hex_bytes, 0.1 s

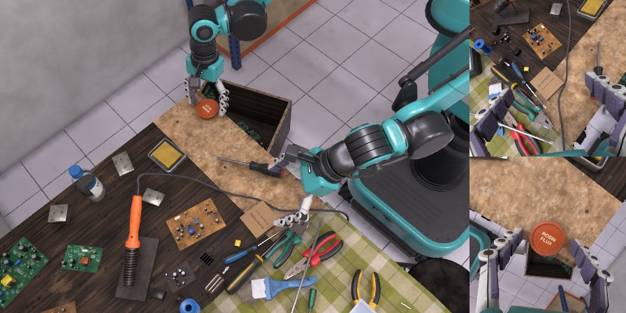R -149 949 665, -9 98 -18, -89 0 46, 84. L 21 860 353, -64 77 -3, -5 0 100, 116. Camera 987, -7 88 47, 100 8 0

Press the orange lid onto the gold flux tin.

80E7ED764800800800298800800800800800800013
